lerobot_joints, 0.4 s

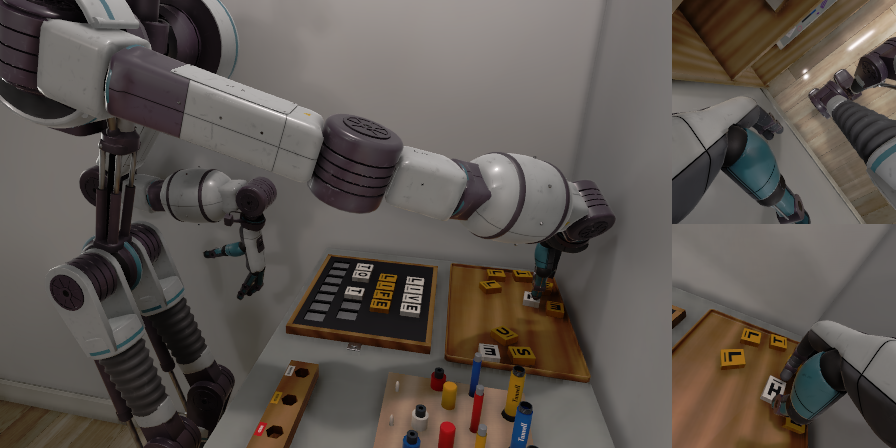R joints 84 1 -87 34 112 -57 -57, 831 154 873, -11 2 -99, 20 98 0, 13, tips 21 35 153, 23 81 155, 9 55 93. L joints -31 6 0 140 0 -110 0, 62 233 768, -77 10 -63, -63 -2 78, 119, tips 21 14 152, 30 -130 154, 6 -130 154. Torso joints 542. Base. Camera 603 -848 1374, -20 91 -36, 98 22 1
{"right_j1.pos": 84.3, "right_j2.pos": 0.6, "right_j3.pos": -86.8, "right_j4.pos": 33.9, "right_j5.pos": 112.3, "right_j6.pos": -56.8, "right_j7.pos": -56.5, "right_grip.pos": 11, "right_thumb_x.pos": 21.1, "right_thumb_y.pos": 35.0, "right_thumb_z.pos": 152.9, "right_index_x.pos": 23.2, "right_index_y.pos": 81.5, "right_index_z.pos": 154.6, "right_middle_x.pos": 9.0, "right_middle_y.pos": 54.7, "right_middle_z.pos": 93.2, "left_j1.pos": -31.4, "left_j2.pos": 6.3, "left_j3.pos": 0.0, "left_j4.pos": 140.3, "left_j5.pos": 0.2, "left_j6.pos": -110.0, "left_j7.pos": 0.5, "left_grip.pos": 100, "left_thumb_x.pos": 21.4, "left_thumb_y.pos": 13.5, "left_thumb_z.pos": 151.9, "left_index_x.pos": 29.9, "left_index_y.pos": -129.6, "left_index_z.pos": 153.6, "left_middle_x.pos": 5.8, "left_middle_y.pos": -130.1, "left_middle_z.pos": 154.5, "t1.pos": 541.8, "forward.pos": 0.0, "left.pos": 0.0, "turn_left.pos": 0.0}

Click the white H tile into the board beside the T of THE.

{"right_j1.pos": 84.1, "right_j2.pos": 0.7, "right_j3.pos": -87.0, "right_j4.pos": 34.8, "right_j5.pos": 111.7, "right_j6.pos": -56.0, "right_j7.pos": -55.9, "right_grip.pos": 11, "right_thumb_x.pos": 21.1, "right_thumb_y.pos": 35.1, "right_thumb_z.pos": 152.9, "right_index_x.pos": 22.7, "right_index_y.pos": 81.8, "right_index_z.pos": 154.5, "right_middle_x.pos": 8.9, "right_middle_y.pos": 54.7, "right_middle_z.pos": 93.4, "left_j1.pos": -31.4, "left_j2.pos": 6.3, "left_j3.pos": 0.1, "left_j4.pos": 140.3, "left_j5.pos": 0.3, "left_j6.pos": -110.0, "left_j7.pos": 0.5, "left_grip.pos": 100, "left_thumb_x.pos": 21.3, "left_thumb_y.pos": 13.5, "left_thumb_z.pos": 151.9, "left_index_x.pos": 30.0, "left_index_y.pos": -129.5, "left_index_z.pos": 153.6, "left_middle_x.pos": 5.8, "left_middle_y.pos": -130.1, "left_middle_z.pos": 154.5, "t1.pos": 541.9, "forward.pos": 0.0, "left.pos": 0.0, "turn_left.pos": 0.0}
